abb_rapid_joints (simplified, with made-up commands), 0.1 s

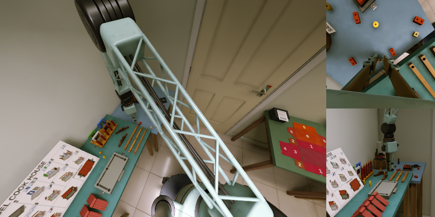R joints -58 62 101 0 17 -74, 437 659 46, 0 0 -100, -74 -67 0, 26. Torso joints 255. Camera 47 235 944, 53 20 -82, 35 -94 0
MoveAbsJ [-58.3,61.9,100.9,0.0,17.5,-73.6], v10, fine, tool0;
g_MoveTo 25.7;
Set_torso [255.4];

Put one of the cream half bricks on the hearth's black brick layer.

MoveAbsJ [-58.3,63.0,100.6,0.0,16.6,-73.6], v80, fine, tool0;
